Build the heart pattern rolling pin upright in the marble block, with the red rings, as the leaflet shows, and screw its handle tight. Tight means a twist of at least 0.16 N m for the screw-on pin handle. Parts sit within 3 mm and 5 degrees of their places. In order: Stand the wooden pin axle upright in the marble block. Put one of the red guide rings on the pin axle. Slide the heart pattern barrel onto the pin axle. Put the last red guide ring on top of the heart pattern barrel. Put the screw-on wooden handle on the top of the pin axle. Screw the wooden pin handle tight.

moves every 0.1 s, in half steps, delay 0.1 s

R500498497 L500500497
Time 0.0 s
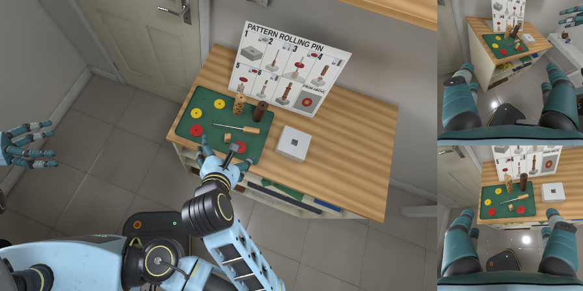C571 R509633287518571568592512462112t519434631i519566631m481566631r481434631e535635196 L389644296583545534551465421112t519566631i519434631m481434631r481566631e317688257

R500494497 L500494497
R500482497e500484500 L500484497e500484500
R500466497e498466499 L497466498e500468500
R497450498e502452501 L497450498e500452500
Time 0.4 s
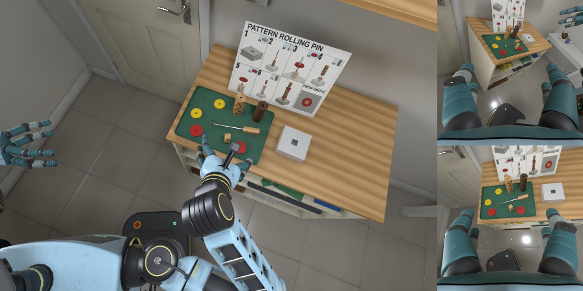C571 R509631287518571568592512462112t519434631i519566631m481566631r481434631e535634196 L389642296583545534551465421112t519566631i519434631m481434631r481566631e317687257

R498436496e502444507 L498436496e500440507
R498434496e503444510 L500434497e498438509
R500440497e501446506 L500440497e499442504
R498446499e500448500 L498446499e500448500
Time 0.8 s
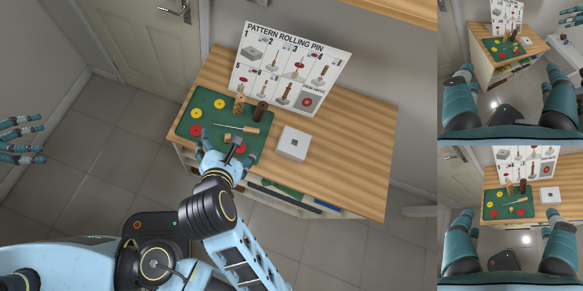C571 R509620287518572567592512462112t519434631i519566631m481566631r481434631e535623197 L389631296583545534551465422112t519566631i519434631m481434631r481566631e317675259

R498446499e500448500 L500448497e500448497
R497446498e500446497 L498448496e500448497
R498448496e500448497 L498448496e500448497
R498448496e498448496 L498448496e500450497
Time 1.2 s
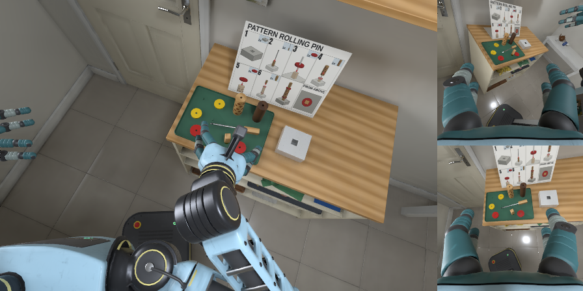C571 R509612287518571568592512462112t519434631i519566631m481566631r481434631e535616197 L389623296583545534551465422112t519566631i519434631m481434631r481566631e317668258

R498456496e498450493 L500456497e500454493
R500468497e497462490 L500468497e502468491
R500484497
hold
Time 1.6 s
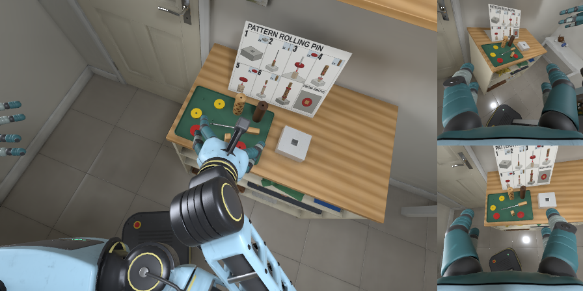C571 R509605287518571568592512462112t519434631i519566631m481566631r481434631e535607196 L389616296583545534551465422112t519566631i519434631m481434631r481566631e317660257

hold
L498498499
hold
hold
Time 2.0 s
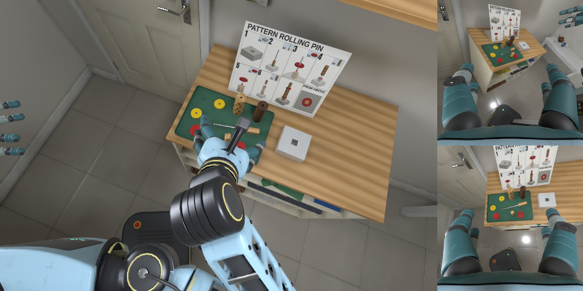C571 R509605287518571567592512462112t519434631i519566631m481566631r481434631e535607196 L389616296583545534551465422112t519566631i519434631m481434631r481566631e317660257

B501499499
B505495492
B514487479
B523478463
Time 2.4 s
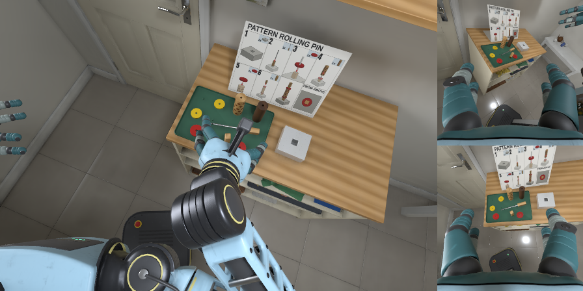C571 R512604285521571567591512459112t519434631i519566631m481566631r481434631e537607195 L393616298584544531549465420112t519566631i519434631m481434631r481566631e321660262

L511502508 B531469449
B538462439
B542457432
B543455429
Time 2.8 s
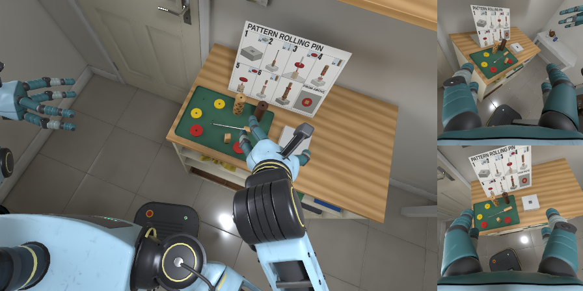C571 R542605284532571562582512444112t519434631i519566631m481566631r481434631e549607190 L426616317588545516534465413112t519566631i519434631m481434631r481566631e348660293

B543456430
B540459434
B535464442
B529471453
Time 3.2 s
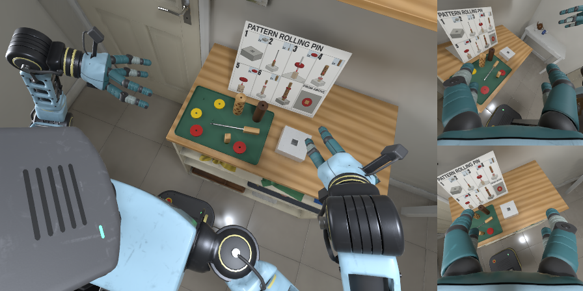C571 R570605276542572556571512431112t519434631i519566631m481566631r481434631e558607183 L462616329589545500518465408112t519566631i519434631m481434631r481566631e376660316

B521480467
B511490483
hold
hold
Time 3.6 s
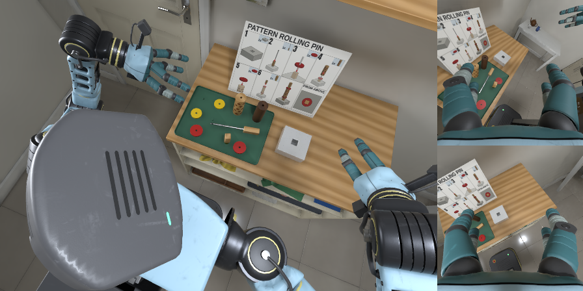C571 R583605270546572552565513425112t519434631i519566631m481566631r481434631e564607177 L480616332589545493511465407112t519566631i519434631m481434631r481566631e397660329

hold
hold
hold
hold
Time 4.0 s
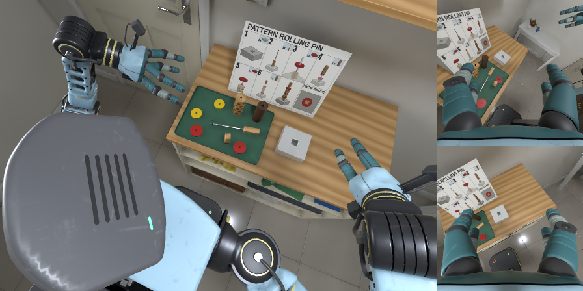C571 R581605270547571552565512425112t519434631i519566631m481566631r481434631e564607178 L478616332589545493511465407112t519566631i519434631m481434631r481566631e397660329

hold
hold
hold
hold
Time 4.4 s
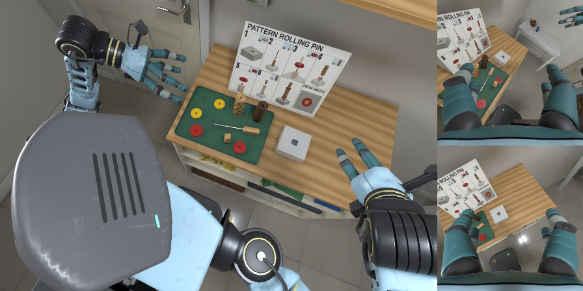C571 R582605270546571552565512425112t519434631i519566631m481566631r481434631e564607178 L479616332589545493511465407112t519566631i519434631m481434631r481566631e397660329

hold
hold
R494514515495494496500t500507500i500493500m500493500r500507500
R488528533489486494500t500512500i500488500m500488500r500512500
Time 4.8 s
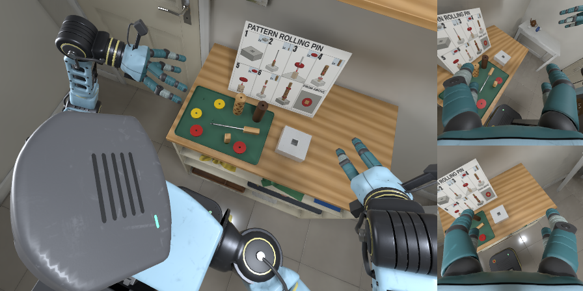C571 R582606271546572552566512426112t519436631i519564631m481564631r481436631e565607178 L479616332589545493511465407112t519566631i519434631m481434631r481566631e397660329

R483544552483478490500t500511500i500489500m500489500r500511500
R480552563478470489500t500511499i500489499m500489499r500511499
R478558566477466488500t500511500i500489500m500489500r500511500
R475560564475464486500t500511500i500489500m500489500r500511500
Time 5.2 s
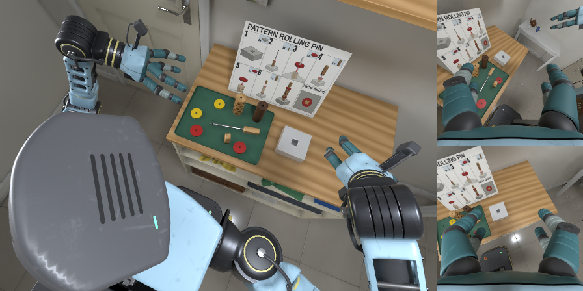C571 R579614281543575550577499436082t519452631i519550631m481550631r481450631e572605186 L479616332589545493511465407112t519566631i519434631m481434631r481566631e397660329

R472562557475462486500t500512500i500488500m500488500r500512500
R470562553475462486500t500512500i500489500m500489500r500511500
R469560552477462488500t500512500i500489500m500489500r500511500
R470562550477462488500t500511500i500488500m500488500r500512500
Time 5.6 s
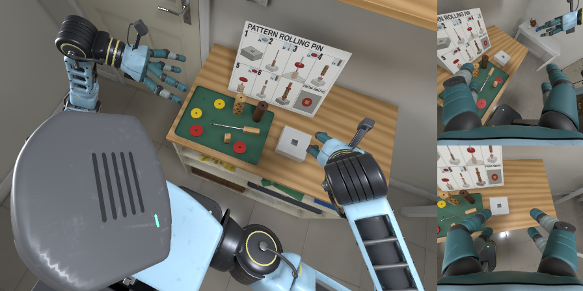C571 R576624289539579548587486453057t519465631i519538631m481538631r481462631e579607195 L479616332589545493511465407112t519566631i519434631m481434631r481566631e397660329

R468562549477462488500t500505500i500489500m500489500r500511500
R467564548477462488500t500504500i500495500m500495500r500505500
R465564546478462489500t500503499i500497499m500497499r500503499
R465566544478462489500t500509498i500489497m500489497r500511497
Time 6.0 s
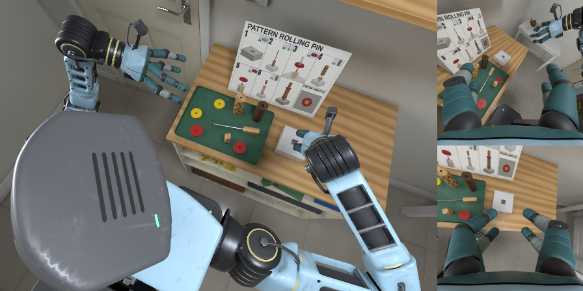C571 R570636299534583544594473479038t519473631i519528631m481528631r481472631e588617213 L479616332589545493511465407112t519566631i519434631m481434631r481566631e397660329

R465566544478462489500t500503500i500494499m500494499r500506499
R463566542477460488500t500498501i500500501m500500501r500500501
R463566542477460488500i500504501m500504501r500496501
R463566542478460489500
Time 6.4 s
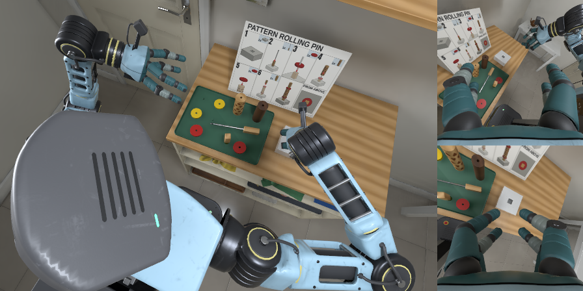C571 R565646306530586540594466502031t519476631i519523631m481523631r481477631e589624223 L479616332589545493511465407112t519566631i519434631m481434631r481566631e397660329

R462568541478460489500
R462568541478460489500
R462568541478460489500
R462570541480460490500
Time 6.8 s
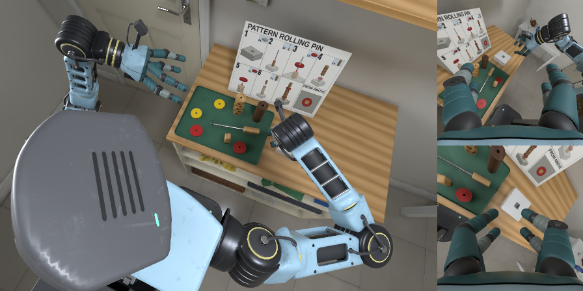C571 R559658313527590535588462529035t519474631i519526631m481526631r481474631e588632235 L479616332589545493511465407112t519566631i519434631m481434631r481566631e397660329

R462570541480460490500
R462570541480460490500
R462570541480460490500
R462570541480460490500
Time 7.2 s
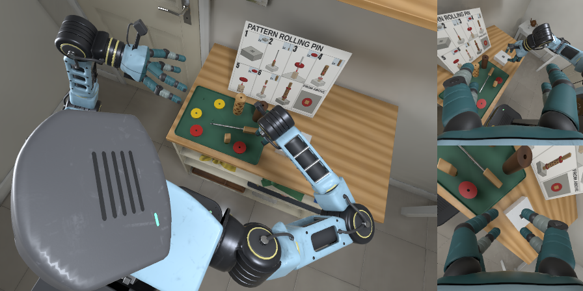C571 R552672322525592529574463556035t519474631i519526631m481526631r481474631e584640247 L479616332589545493511465407112t519566631i519434631m481434631r481566631e397660329

R463570540479460492500
R463570540479460492500
R464570541479460492500
R464570541480460493500
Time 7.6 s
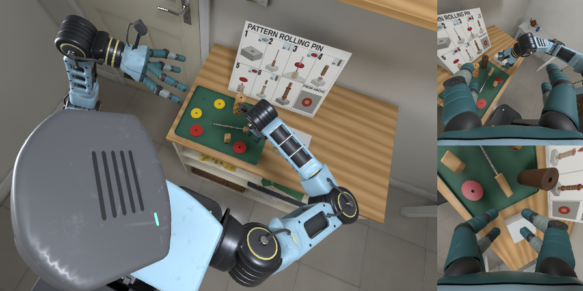C571 R545685329524594522557468576035t519474631i519526631m481526631r481474631e579644257 L479616332589545493511465407112t519566631i519434631m481434631r481566631e397660329

R466570542480460493500
R469570542480460493500
R470572540480460493500
R472570537481460496500
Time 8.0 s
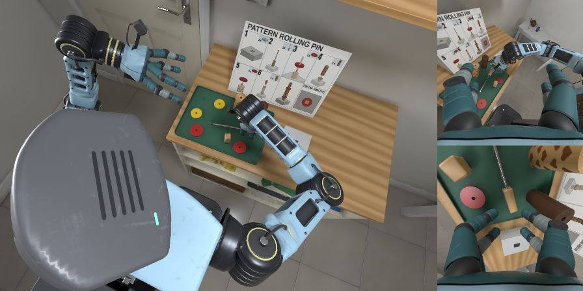C571 R540697336524596516535476591035t519474631i519526631m481526631r481474631e572646266 L478616332589545493511465407112t519566631i519434631m481434631r481566631e397660329

R477564530484464498500
R485554524488472499500
R492534514493482500500
R496516505
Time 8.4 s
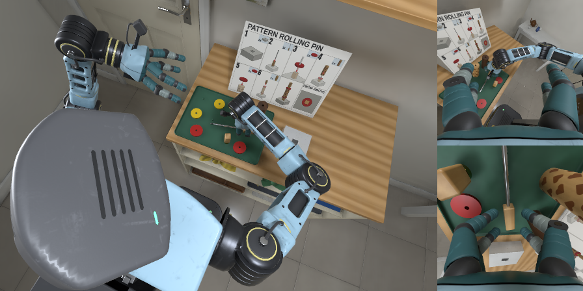C571 R537707341524597511518484597035t519474631i519526631m481526631r481474631e567648271 L478616332589545493511465407112t519566631i519434631m481434631r481566631e397660329

hold
hold
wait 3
R501498496
hold
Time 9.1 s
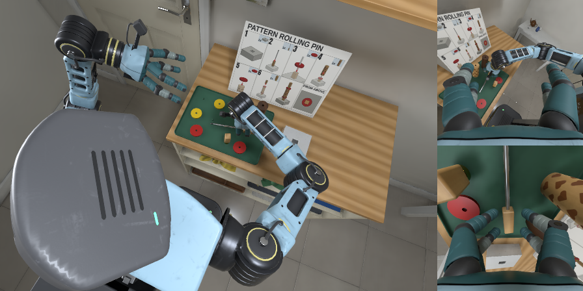C571 R537708341523597511517485597035t519474631i519526631m481526631r481474631e566648271 L478616332589545493511465407112t519566631i519434631m481434631r481566631e397660329

hold
hold
R498512499
R500526500
R497532500
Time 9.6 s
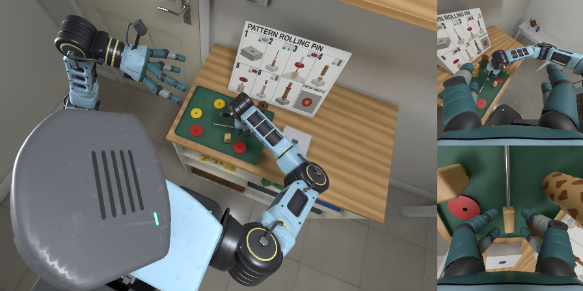C571 R537709341523597511517485597035t519474631i519526631m481526631r481474631e566649271 L478616332589545493511465407112t519566631i519434631m481434631r481566631e397660329

R500532500
R500530500
R501526498
R500518497
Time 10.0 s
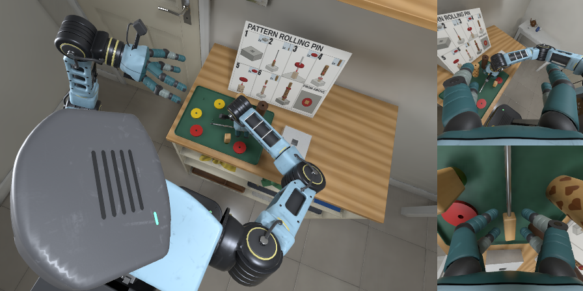C571 R536714341523597511517485597035t519474631i519526631m481526631r481474631e565650271 L478616332589545493511465407112t519566631i519434631m481434631r481566631e397660329

hold
hold
hold
hold
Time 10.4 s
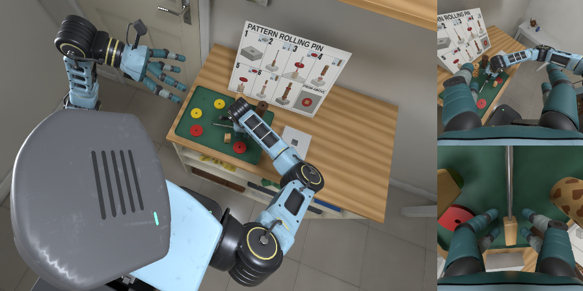C571 R536716341523597511517485597035t519474631i519526631m481526631r481474631e565651271 L478616332589545493511465407112t519566631i519434631m481434631r481566631e397660329

Rt500517500i500491502m500491502r500509502
Ri500489500m500492502r500508502
Ri500488499m500491501r500509501
Ri500487497m500489499r500512499
Ri500488497m500487498r500513498
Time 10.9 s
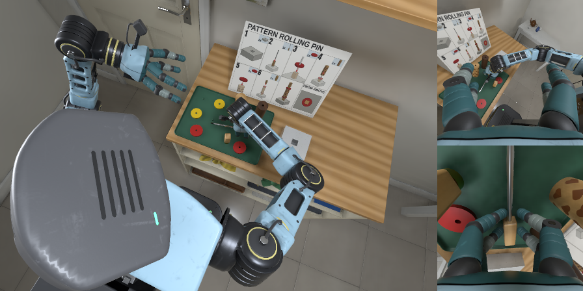C571 R536716341523597511517485597009t519490632i519515631m481519633r481481633e565651271 L478616332589545493511465407112t519566631i519434631m481434631r481566631e397660329

Rt500502499r500513497
Rt500502498i500490498m500487497
Rt500503498i500489498
Ri500488497
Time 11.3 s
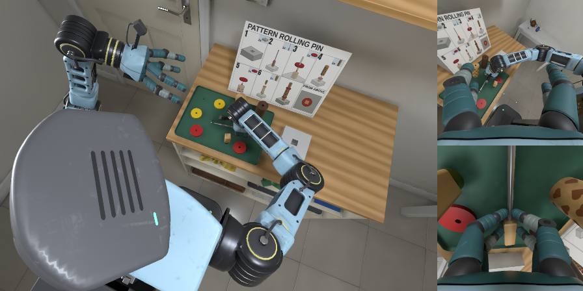C571 R536716341523597511517485597002t519490631i519508630m481518634r481482634e565651271 L478616332589545493511465407112t519566631i519434631m481434631r481566631e397660329

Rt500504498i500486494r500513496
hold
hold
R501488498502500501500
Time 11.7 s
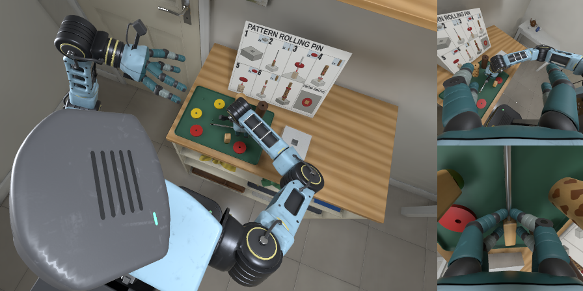C571 R536716341523597511517484597000t519490630i519506631m481518634r481482634e565651271 L478616332589545493511465407112t519566631i519434631m481434631r481566631e397660329

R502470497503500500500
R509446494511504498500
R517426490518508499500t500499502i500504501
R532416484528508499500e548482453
